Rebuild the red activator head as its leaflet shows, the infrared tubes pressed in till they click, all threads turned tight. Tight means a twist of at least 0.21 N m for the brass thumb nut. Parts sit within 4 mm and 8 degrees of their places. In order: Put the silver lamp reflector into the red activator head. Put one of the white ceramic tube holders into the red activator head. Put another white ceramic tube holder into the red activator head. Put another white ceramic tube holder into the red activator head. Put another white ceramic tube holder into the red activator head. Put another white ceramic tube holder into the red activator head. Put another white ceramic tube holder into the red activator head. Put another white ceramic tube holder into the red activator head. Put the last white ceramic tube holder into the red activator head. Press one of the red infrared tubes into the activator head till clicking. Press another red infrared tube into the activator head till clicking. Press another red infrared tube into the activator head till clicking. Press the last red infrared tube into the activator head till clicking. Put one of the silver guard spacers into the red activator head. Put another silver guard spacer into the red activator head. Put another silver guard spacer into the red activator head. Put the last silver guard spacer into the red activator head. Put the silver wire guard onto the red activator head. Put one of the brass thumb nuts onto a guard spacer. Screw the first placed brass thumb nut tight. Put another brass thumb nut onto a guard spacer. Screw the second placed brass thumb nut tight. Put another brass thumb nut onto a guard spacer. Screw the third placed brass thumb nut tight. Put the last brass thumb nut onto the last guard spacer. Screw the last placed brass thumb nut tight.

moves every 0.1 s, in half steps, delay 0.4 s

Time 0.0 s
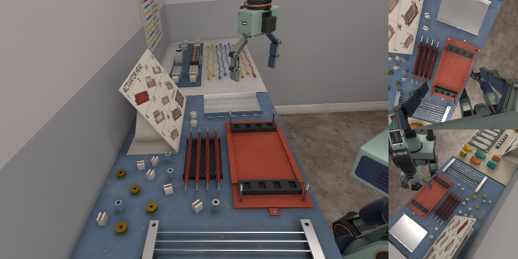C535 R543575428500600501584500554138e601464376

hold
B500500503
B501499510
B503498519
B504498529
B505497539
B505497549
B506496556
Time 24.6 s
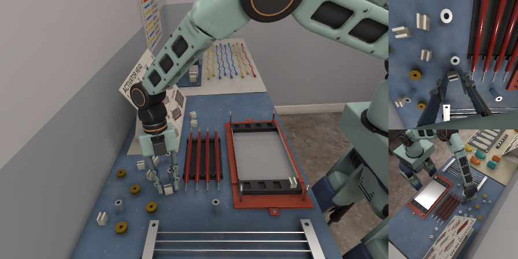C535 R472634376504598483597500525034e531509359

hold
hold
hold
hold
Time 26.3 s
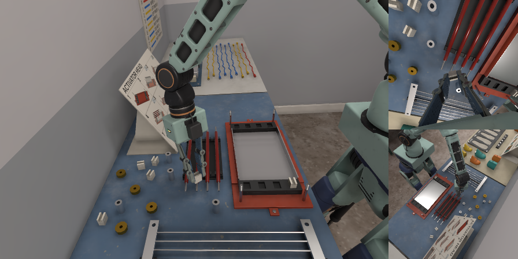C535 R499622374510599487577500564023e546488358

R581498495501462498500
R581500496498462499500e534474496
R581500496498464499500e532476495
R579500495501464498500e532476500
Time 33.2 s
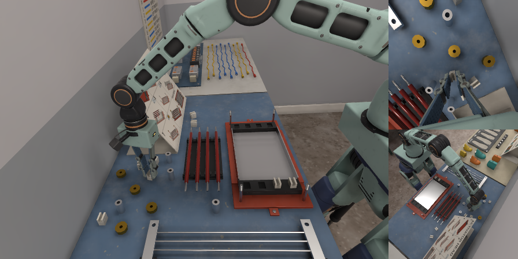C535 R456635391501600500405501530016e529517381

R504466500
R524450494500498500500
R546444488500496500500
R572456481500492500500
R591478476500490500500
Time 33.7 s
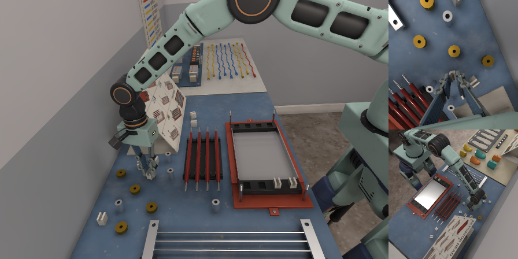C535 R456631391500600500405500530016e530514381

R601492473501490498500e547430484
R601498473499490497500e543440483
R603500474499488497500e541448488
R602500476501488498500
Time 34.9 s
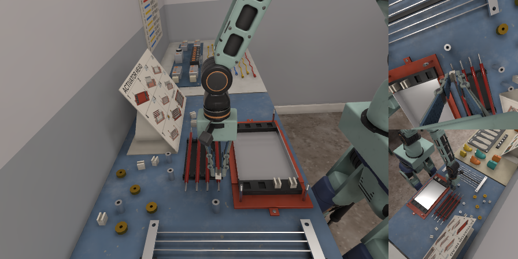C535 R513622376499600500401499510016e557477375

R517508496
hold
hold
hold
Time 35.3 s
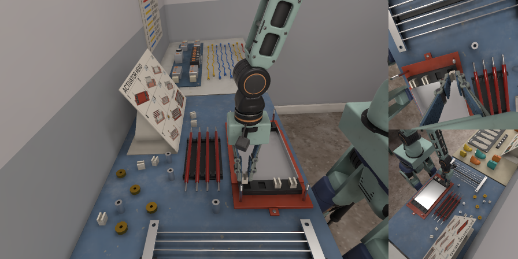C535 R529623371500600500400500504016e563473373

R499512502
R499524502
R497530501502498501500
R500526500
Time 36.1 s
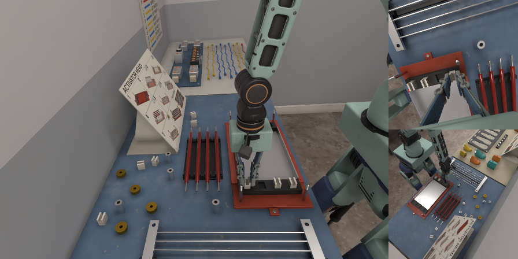C535 R530630371500600501400500503016e558476372

hold
hold
hold
R500498500
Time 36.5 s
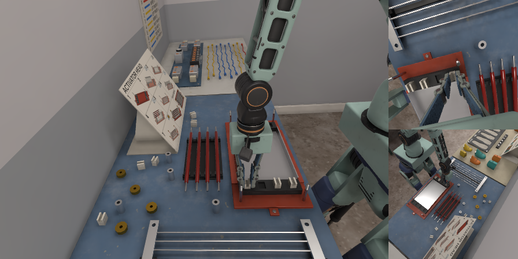C535 R530630371500600500400500503016e558477372

R498484499
R495468502500502500500
R471462514503504499500
R440464528504504500500
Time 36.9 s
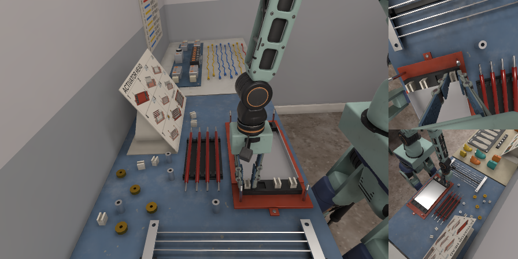C535 R530630371500600500400500503026e558477372

R416478540504506500500
R405492544505506498500
R399498548507506498500
R400500547508508501500
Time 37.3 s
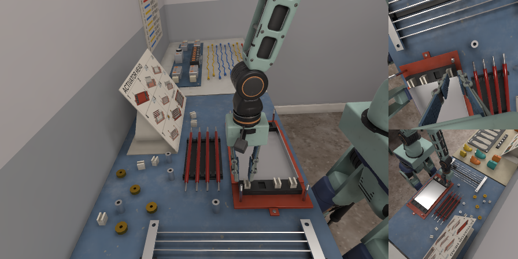C535 R523622374500600502400500505026e562474373

R402500547508508501500e455542499
R400500547506506500500e453546499
R401500545506506500500e454550503
R400498547508508501500
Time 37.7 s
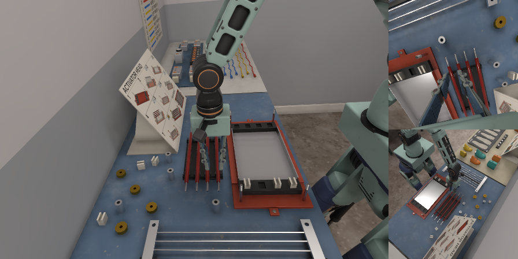C535 R502621385502600507401501510026e553481375

R401500549508508501500
R402502547507506503500
R407510545507506503500
R416518538506506502500
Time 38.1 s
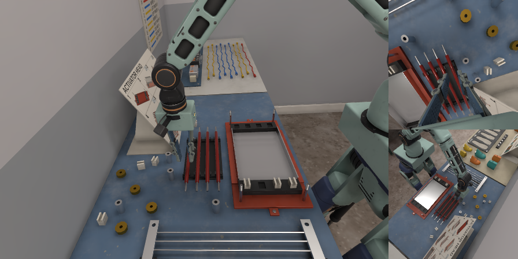C535 R480621395503599511401502516026e542492376

R445528526504504501500
R473530513
R490518503
hold
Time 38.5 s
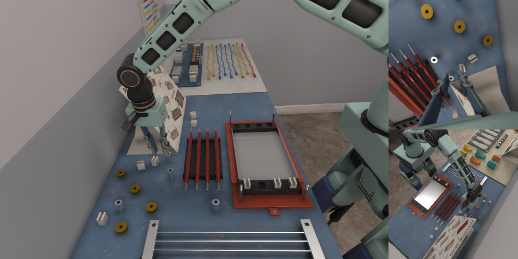C535 R460623405505599516402501521026e532510379

hold
hold
hold
hold
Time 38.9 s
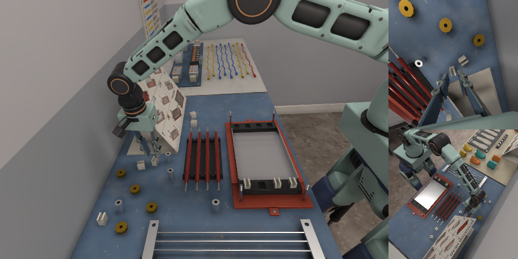C535 R457627406504599516402501522026e529516380

hold
R498500499
hold
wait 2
R503514503502500501500
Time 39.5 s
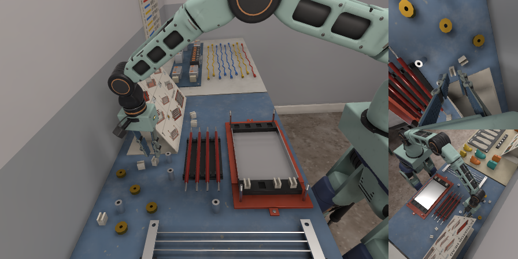C535 R457627406504599517402500521026e530515380

R505528504
R504534501
R500532500
R500520500
hold
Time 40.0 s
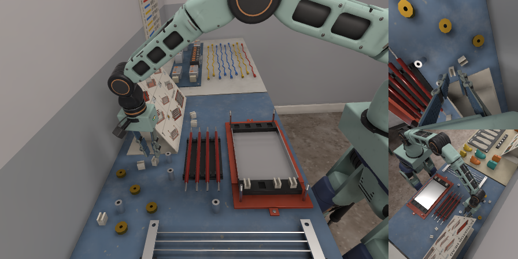C535 R457629407503598517402500521026e529516380

hold
R500500500500500500482
hold
hold
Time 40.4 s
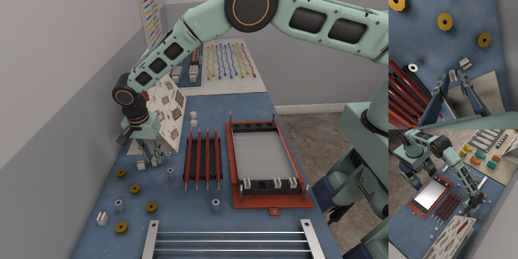C535 R457634407504598517402500521026e528519380

hold
hold
hold
hold
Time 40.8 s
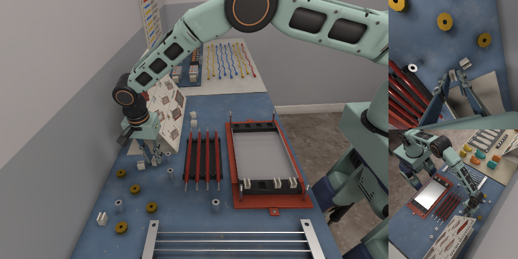C535 R457634407503598517402500521017e528519380

hold
R500482500
R504462500
R520440493
R542432482501498498500
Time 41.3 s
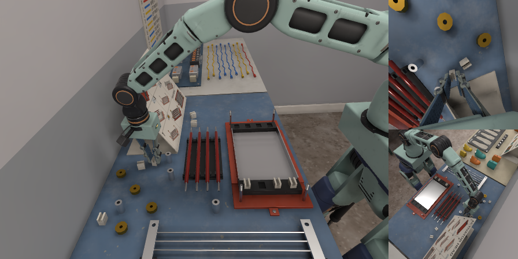C535 R457634407503598517402500521016e528519380

R567448471501496498500
R588470462499494497500
R599488457499494497500
R601496456499494497500
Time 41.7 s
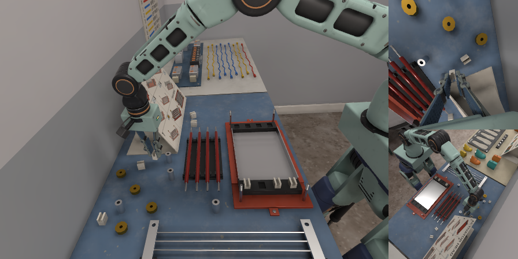C535 R460625406503598517402499521016e531512379

R603500457501494498500
R601500456501494498500
R601500456499496497500
R601500456499494497500
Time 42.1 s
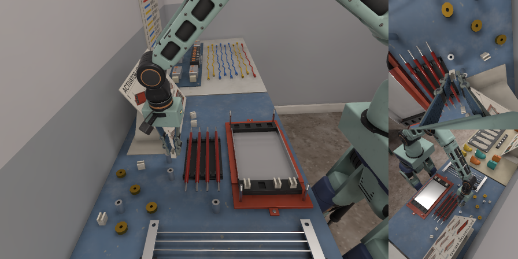C535 R479619397502598518401499517016e541494374

R600500458499494497500
R603500457501494498500e546464466
R601500456501494498500e546468464
R599500457501494498500e547472469
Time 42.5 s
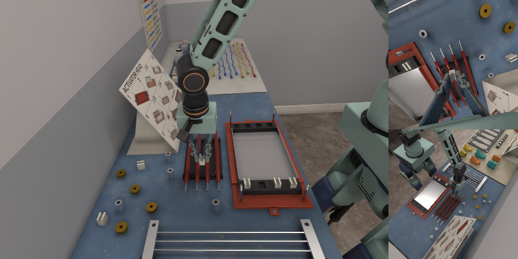C535 R504619386501598518401499511016e555479367

R595504460499494497500e540478470
R585510465499496497500e529486471
R560520474e508498475
R534524485500498500500e490508481
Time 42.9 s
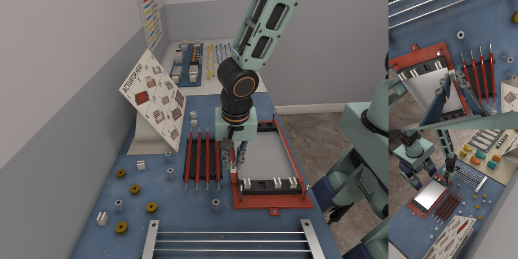C535 R524619377501598518400499507016e562473362

R513516494e488508491
Re494502498
R500500500
hold
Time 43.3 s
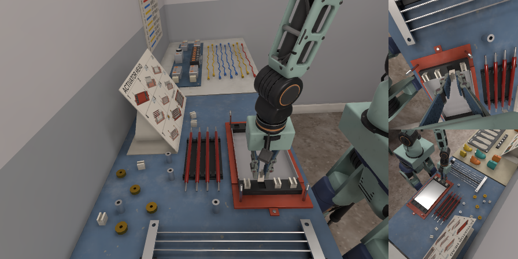C535 R540623370500598518400499504016e568471354

hold
hold
R500512500
R501524498499498497500
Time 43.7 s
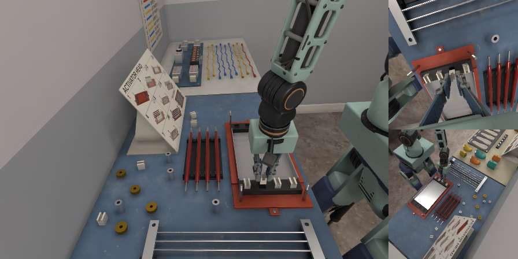C535 R540624370500598518400500504016e567471354

R501528498
R500526500500500500500
hold
R500504500
hold
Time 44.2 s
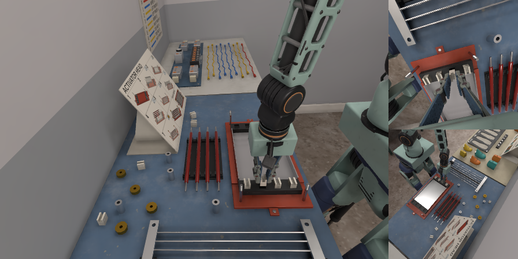C535 R540626370501598517400500503016e564473353

hold
R500502500500500500510
hold
hold
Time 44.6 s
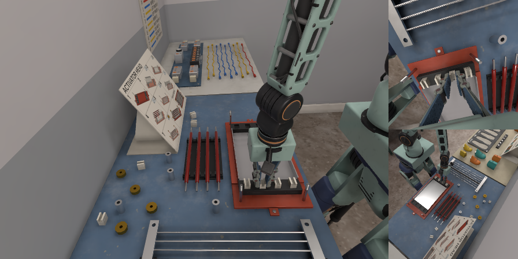C535 R540629370501598517400500503016e561475351

hold
R500498500
R498484499
R496470500
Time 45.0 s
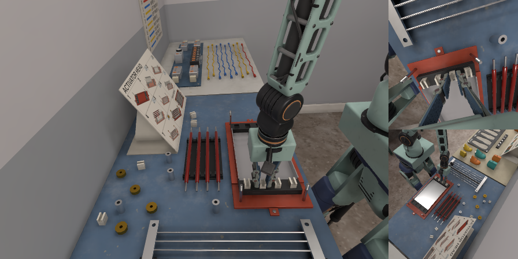C535 R540630370501598517400500503026e561476351

R473462509502498501500
R443464518503496499500
R419476526504496500500
R406490532504496500503
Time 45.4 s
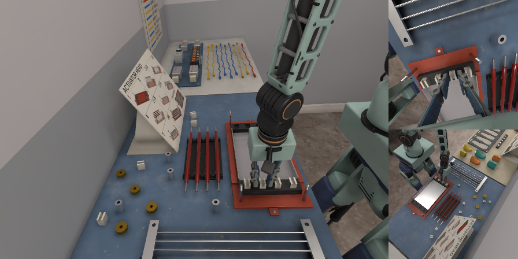C535 R540627370501598517400500503026e564473353

R400498531504494500500
R399500533506494500500
R400500531506494502500
R400500531506492502500
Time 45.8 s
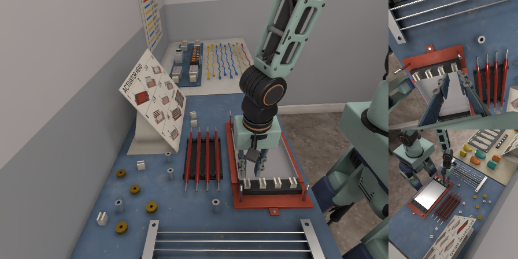C535 R529621374500598519400500501026e565472357

R401500532506492502500e459538505
R400500531506494502503
R400500531506494502500
R401500534506494502500
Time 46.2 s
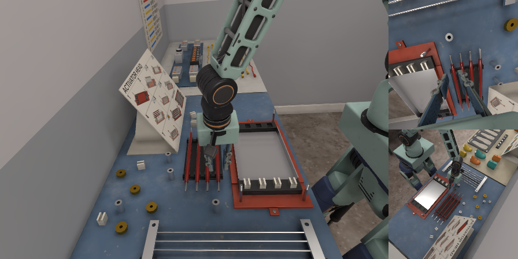C535 R505620382500597523400501496029e552481362

R401500532506494502500
R400500531506494502500
R399500533506492502500
R400502531505492504500
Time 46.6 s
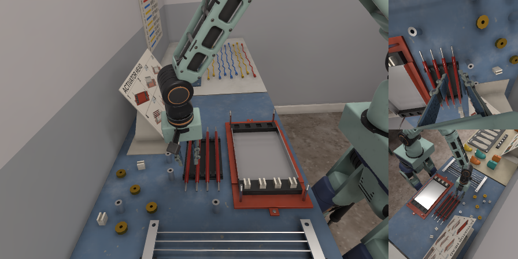C535 R483620389499596527400501492032e543491365

R407510530505494504503
R419520526506494502500
R448528516
R474528507
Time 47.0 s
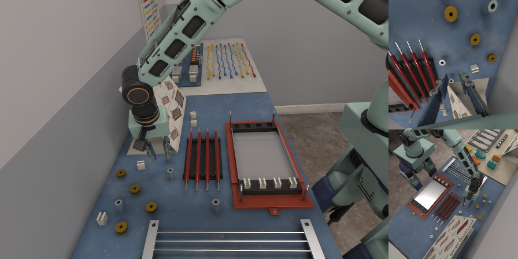C535 R461620396497595531401502487032e533505369

R490518503
hold
R500500500501500503500
hold
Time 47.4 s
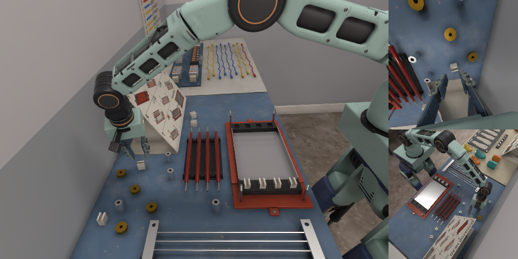C535 R447624401497594533401502484036e527518371

hold
R501514503
R502528505499498502500
R502534505
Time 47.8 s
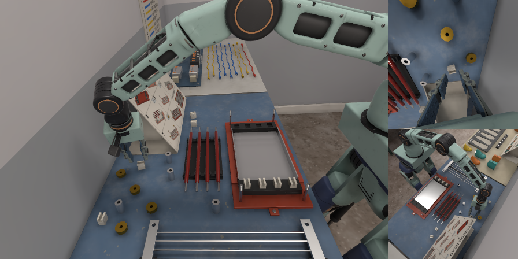C535 R446626401495594534401501484035e527520371

R502530501
R501520498
R500506500
hold
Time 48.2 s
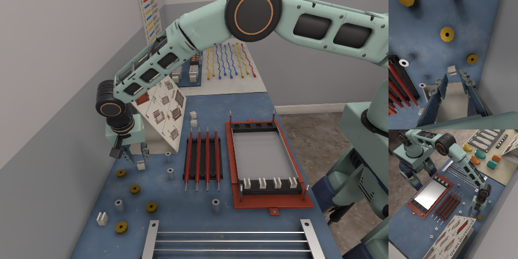C535 R446630402494594533401500483035e526522371

R500500500500500500479
hold
hold
hold
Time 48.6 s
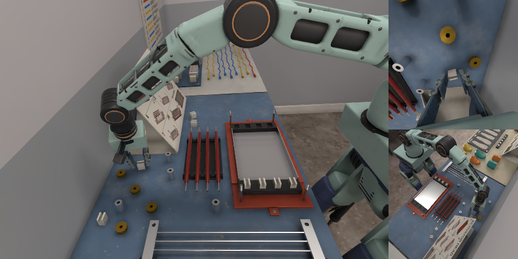C535 R446633402494594533401500483036e526523371

hold
hold
hold
hold
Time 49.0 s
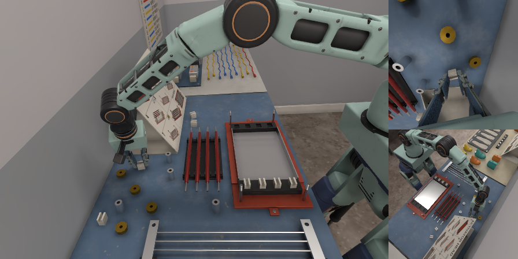C535 R446634402494594533401500483024e526523371

R500484500
R504464500500502500500
R522448500500510500500
R542442497501518498500
R563458497501528498500
R577480496501534498500
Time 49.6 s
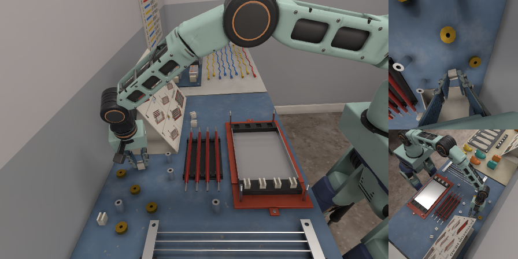C535 R446631402494594534401499483023e527521371

R583496496501538498500
R582498494501538498500
R581500497501536498500e518468481
R580500499499538497500e518470486
